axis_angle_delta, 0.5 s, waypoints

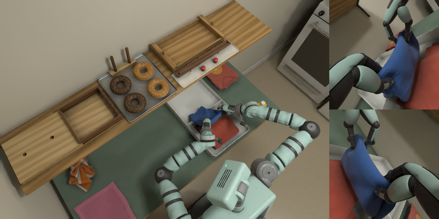R 497 -360 119, 26 13 -96, 85 44 29, 3, tips 18 36 102, 19 53 105, 4 49 106. L 499 -236 120, 25 -21 -95, -70 63 -32, 2, tips 18 -36 103, 15 -52 106, 3 -49 105. Base. Camera 187 306 1473, 36 -27 -89, -62 -79 -1

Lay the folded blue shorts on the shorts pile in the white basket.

right position: -6.4 -0.3 -4.4; rotation: -0.38 0.68 0.63 5.9; gripper: 0.0; thumb: -0.2 1.4 -0.6; index: -0.2 -1.5 -0.6; middle: 0.0 -0.7 -0.3
left position: -6.3 0.2 -4.5; rotation: 0.67 0.66 -0.34 5.1; gripper: 0.0; thumb: -0.2 -1.5 -0.7; index: 0.1 1.8 -0.7; middle: 0.1 0.6 -0.2
base: 0.0 0.0 0.0
